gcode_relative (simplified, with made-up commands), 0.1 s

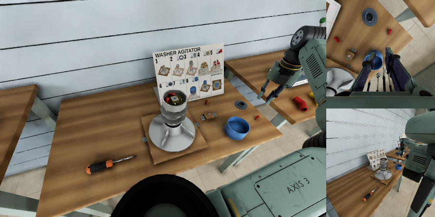R 689 -433 185, -1 1 -100, -51 -86 -1, 24. Base. Head 2 49. Camera 234 2 608, 66 2 -75, 3 -100 0

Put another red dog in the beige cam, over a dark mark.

G91 G1 X2.7 Y-13.6 Z-18.3 A0.1 B-0.2 C-1.4 S24.1
